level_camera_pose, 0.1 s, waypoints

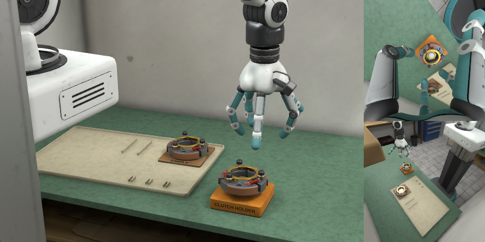R 159 485 1184, 0 100 0, -85 0 53, 73, tips 0 -45 146, 109 -35 133, 26 36 145, -26 36 145, -113 -36 129. Base. Camera 667, -1 37 93, 100 2 0
R540621546500600500415500553073t500500500i500500500m500500500r500500500l500500500 B500500500

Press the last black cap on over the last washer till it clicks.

R540619546500600500415500553102t500485500i505498495m510513501r490513501 B501501500
